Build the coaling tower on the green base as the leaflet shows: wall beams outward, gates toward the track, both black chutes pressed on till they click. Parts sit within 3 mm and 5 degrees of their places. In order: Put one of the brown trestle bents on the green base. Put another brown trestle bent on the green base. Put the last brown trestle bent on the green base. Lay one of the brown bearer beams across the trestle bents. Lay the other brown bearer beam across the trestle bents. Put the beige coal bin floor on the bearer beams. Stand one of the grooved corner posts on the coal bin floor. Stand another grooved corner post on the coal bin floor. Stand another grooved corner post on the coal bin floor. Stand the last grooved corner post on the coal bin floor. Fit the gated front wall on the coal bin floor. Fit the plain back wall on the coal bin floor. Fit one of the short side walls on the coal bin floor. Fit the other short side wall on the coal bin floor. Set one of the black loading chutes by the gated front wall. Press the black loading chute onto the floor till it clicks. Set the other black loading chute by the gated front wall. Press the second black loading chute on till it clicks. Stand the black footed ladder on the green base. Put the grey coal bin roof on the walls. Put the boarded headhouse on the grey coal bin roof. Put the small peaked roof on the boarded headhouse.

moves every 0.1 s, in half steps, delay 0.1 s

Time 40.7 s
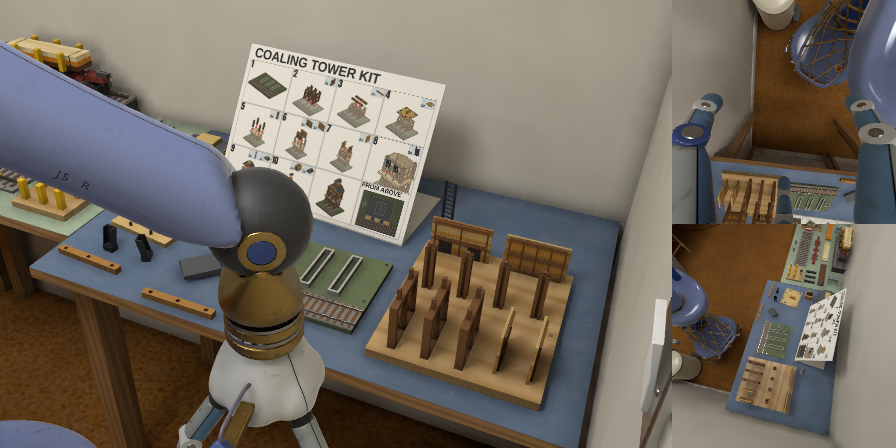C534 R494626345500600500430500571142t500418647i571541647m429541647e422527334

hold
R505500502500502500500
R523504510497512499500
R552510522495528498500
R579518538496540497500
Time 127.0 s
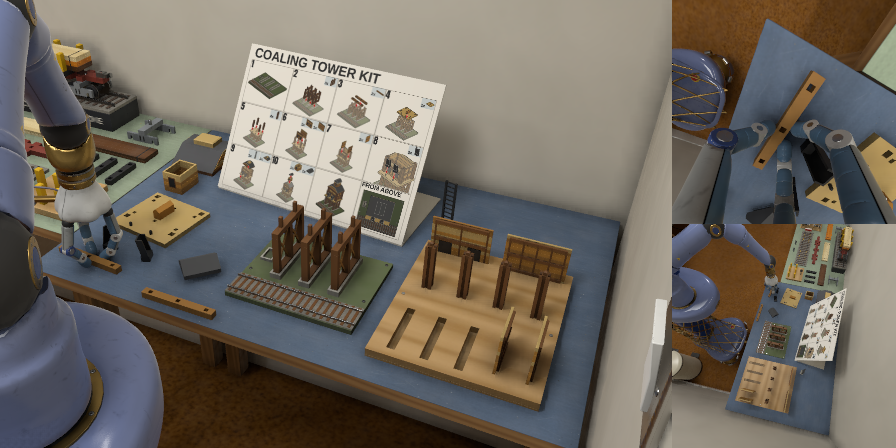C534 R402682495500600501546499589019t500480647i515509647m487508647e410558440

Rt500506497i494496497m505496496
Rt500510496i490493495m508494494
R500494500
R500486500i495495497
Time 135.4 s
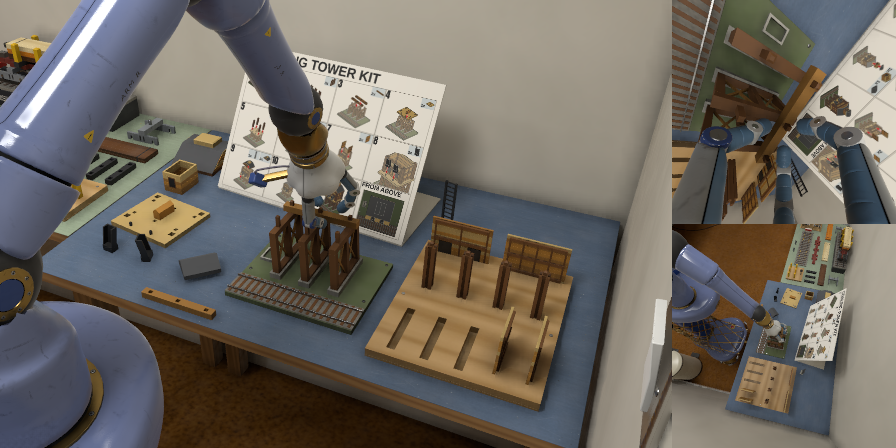C534 R505655491517590539536457583034t500475646i522513646m479512646e467537420

R497490495
R496474488
R482456478
R462446466496498502500
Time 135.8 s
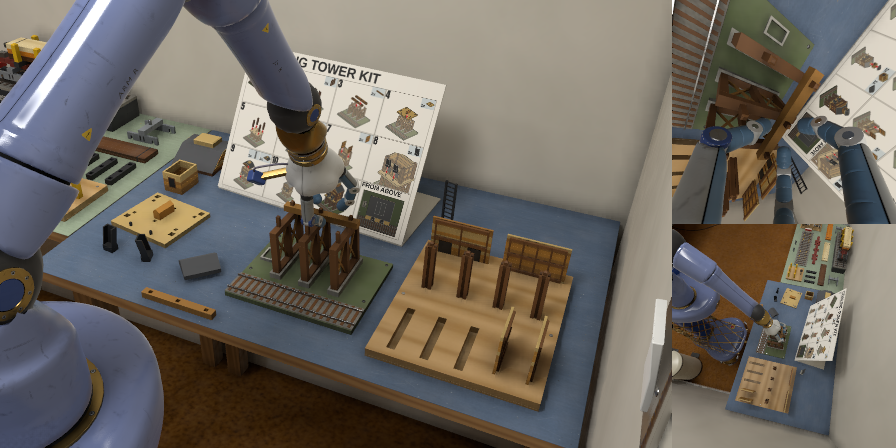C534 R504652490517590539536457583034t500475647i522513647m478512646e466535418

R433464458490498503500
R404498458483500507500
R387528462478502509500
R387544464474500511500t500499500m499501500
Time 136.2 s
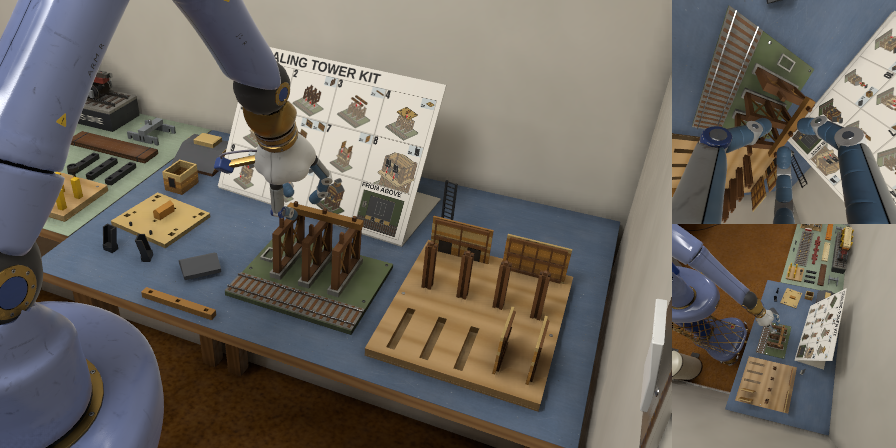C534 R490646482515593534537463585034t500475647i522513646m478512646e456526414

R388552466474500511500t500498500i501501500m498501500
R390558467475500508500
R395560467477500508500
R399562467478500509500
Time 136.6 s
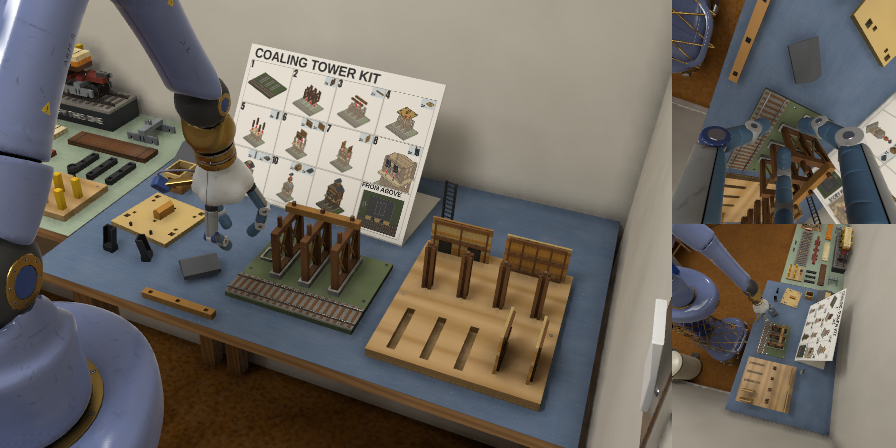C534 R465657475508598517539482590037t500474647i523513647m477513646e442528421

R415556472482500509500
R436546477486500507500
R458532484489500506500
R476518492
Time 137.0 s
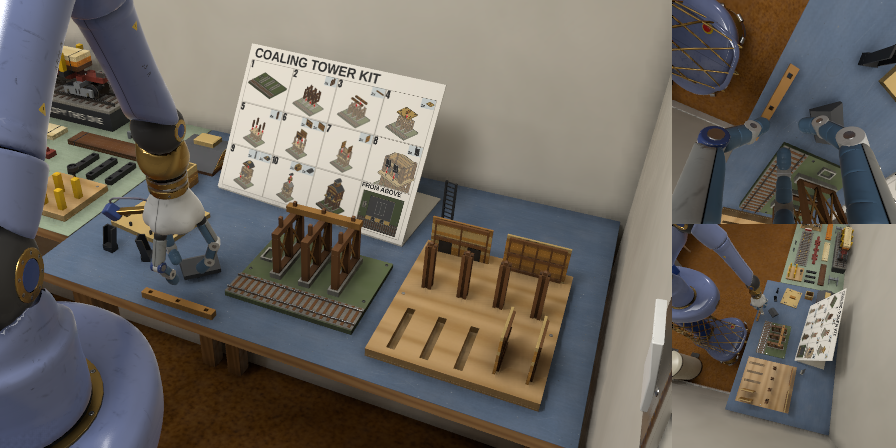C534 R446669468502600503540497592038t500473647i523514647m477513646e434535429

R487508498498500501500
hold
R500500500
hold
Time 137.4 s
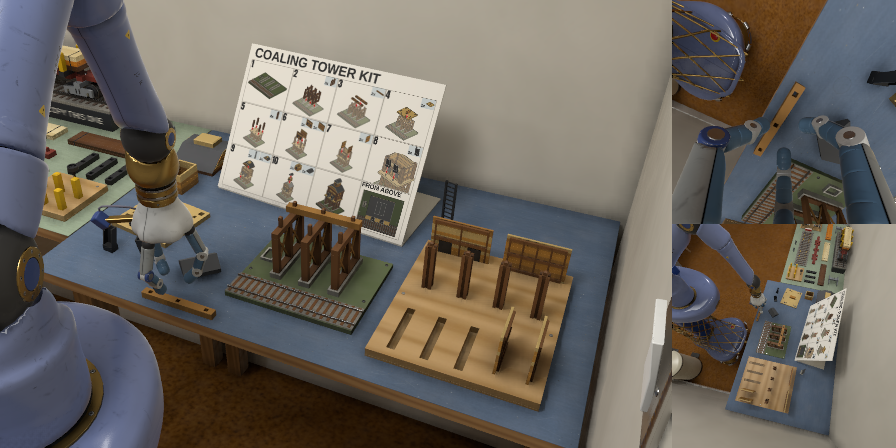C534 R442672467501600500540499592038t500473647i523514647m477513646e433537430

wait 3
R500514500
R497530499499500503500
R497536499
R500534500
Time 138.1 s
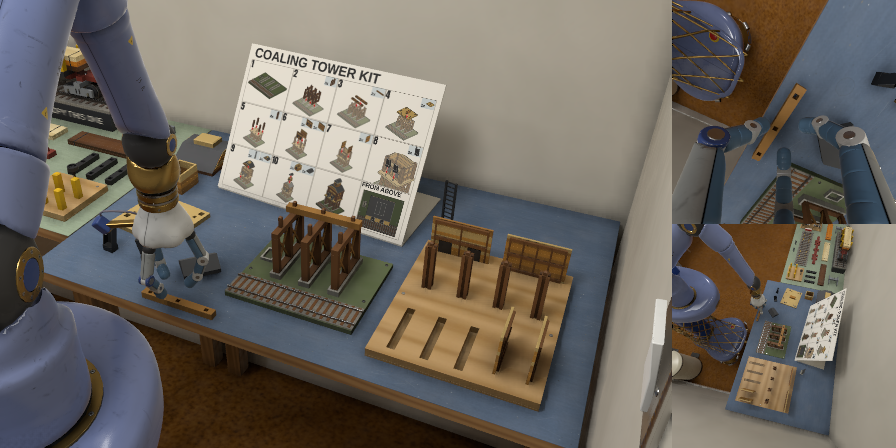C534 R442675467500600500540500592038t500473647i523514647m477513646e434539432

R498526501
R500518500
hold
hold
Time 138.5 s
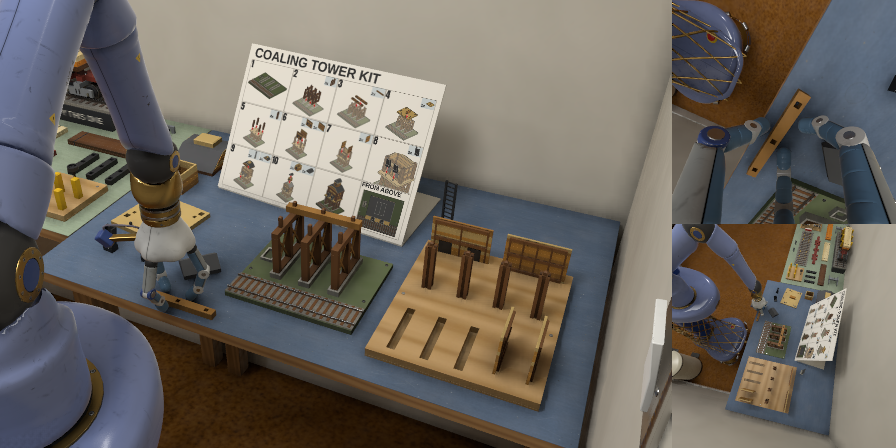C534 R442681467500600500540500592038t500473647i523514647m477513646e435544435

hold
Rt500505500i496497500m504498500
R500500500
Rt500505500i496497500m504498500
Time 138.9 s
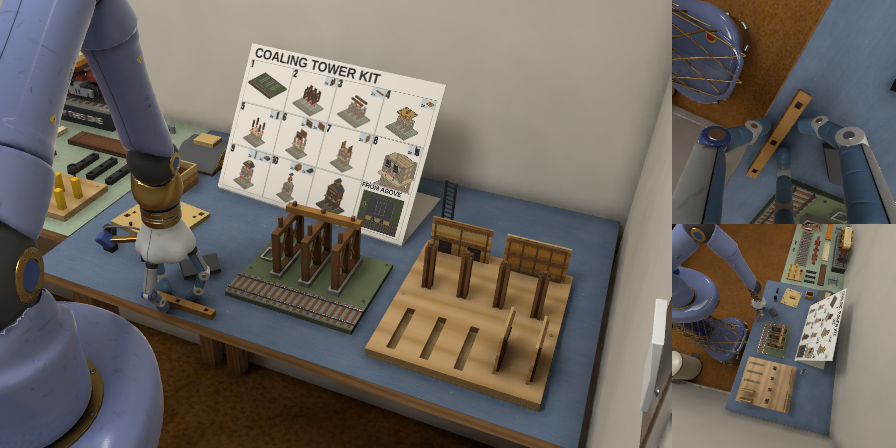C534 R442682467499600500540500592034t500475647i522513647m478513646e435544435

Rt500505500i496498500m504498500
Rt500505500i496498500m504498500
Rt500505500i496498500m504498500
Rt500505500i496497500m504497500
